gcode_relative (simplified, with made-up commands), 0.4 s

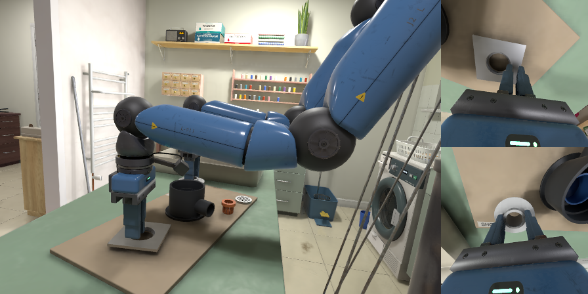R 558 -125 932, 0 0 -100, 0 100 0, 43. L 562 197 916, -1 0 -100, -14 99 0, 12. Base. Camera 311 608 1180, 21 -96 -18, -97 -22 7

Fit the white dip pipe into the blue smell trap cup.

T1 G91 G1 X-9.4 Y37.8 Z65.5 A0.0 B0.0 C0.0 S33.0
